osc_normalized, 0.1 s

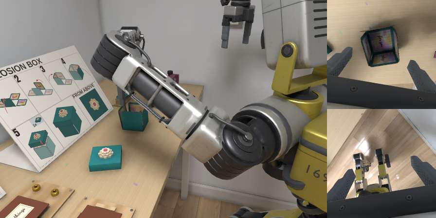R 358 -187 292, 0 0 -100, 0 -100 0, 110. L 519 150 119, 0 0 -100, 30 -95 0, 109. Base. Camera -167 557 462, 70 -55 -45, -62 -78 0

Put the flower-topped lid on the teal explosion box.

[0.000, 0.000, 0.000, 0.000, 0.000, 0.000, -1.00, 0.006, 0.001, -0.013, 0.000, 0.000, -0.282, -0.99, 0.000, 0.000, 0.000]
